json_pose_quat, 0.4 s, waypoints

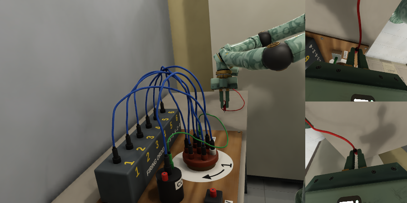R 533 -235 909, 2 -38 -93, 98 -16 9, 10. L 536 156 909, 0 35 -94, -100 2 1, 10. Base. Camera 468 1179 1266, 35 -89 -29, -94 -33 -14
{"right": {"position": [0.533, -0.235, 0.909], "rotation": [0.154, 0.752, 0.631, -0.113], "gripper": 0.010}, "left": {"position": [0.536, 0.156, 0.909], "rotation": [0.126, -0.687, 0.704, 0.127], "gripper": 0.010}, "base": [0.000, 0.000, 0.000]}

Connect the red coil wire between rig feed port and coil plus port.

{"right": {"position": [0.522, -0.088, 0.956], "rotation": [0.058, 0.795, 0.604, 0.011], "gripper": 0.000}, "left": {"position": [0.524, 0.164, 0.961], "rotation": [0.009, -0.693, 0.721, 0.019], "gripper": 0.000}}
